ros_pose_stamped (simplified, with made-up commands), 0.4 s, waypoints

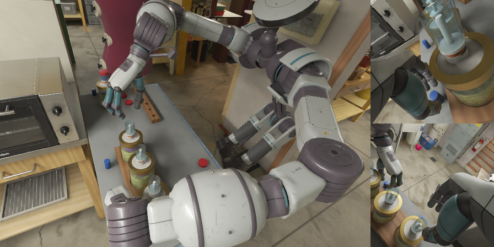R 782 226 271, 0 2 -100, 85 53 1, 47, tips 22 24 153, 34 91 155, 9 92 155. L 820 489 61, 0 0 -100, -36 93 0, 33, tips 22 -31 153, 34 -84 155, 9 -85 154. Camera 783 772 673, -27 -71 -64, -96 27 11
right_pose: {position: {x: 0.7818, y: 0.2262, z: 0.2714}, orientation: {x: -0.486, y: -0.874, z: -0.006, w: 0.005}}
right_gripper: {position: 0.0472}
right_thumb: {thumb_x: 0.0215, thumb_y: 0.0240, thumb_z: 0.1528}
right_index: {index_x: 0.0338, index_y: 0.0914, index_z: 0.1545}
right_middle: {middle_x: 0.0085, middle_y: 0.0919, middle_z: 0.1546}
left_pose: {position: {x: 0.8202, y: 0.4889, z: 0.0606}, orientation: {x: 0.185, y: -0.983, z: 0.000, w: 0.001}}
left_gripper: {position: 0.0330}
left_thumb: {thumb_x: 0.0218, thumb_y: -0.0307, thumb_z: 0.1529}
left_index: {index_x: 0.0337, index_y: -0.0836, index_z: 0.1549}
left_middle: {middle_x: 0.0091, middle_y: -0.0845, middle_z: 0.1544}

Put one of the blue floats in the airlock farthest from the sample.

right_pose: {position: {x: 0.7813, y: 0.2260, z: 0.2714}, orientation: {x: -0.486, y: -0.874, z: -0.010, w: 0.005}}
right_gripper: {position: 0.0473}
right_thumb: {thumb_x: 0.0215, thumb_y: 0.0241, thumb_z: 0.1528}
right_index: {index_x: 0.0338, index_y: 0.0913, index_z: 0.1545}
right_middle: {middle_x: 0.0085, middle_y: 0.0918, middle_z: 0.1546}
left_pose: {position: {x: 0.8201, y: 0.4890, z: 0.0547}, orientation: {x: 0.185, y: -0.983, z: 0.000, w: 0.000}}
left_gripper: {position: 0.0191}
left_thumb: {thumb_x: 0.0209, thumb_y: -0.0357, thumb_z: 0.1529}
left_index: {index_x: 0.0337, index_y: -0.0739, index_z: 0.1540}
left_middle: {middle_x: 0.0091, middle_y: -0.0764, middle_z: 0.1544}
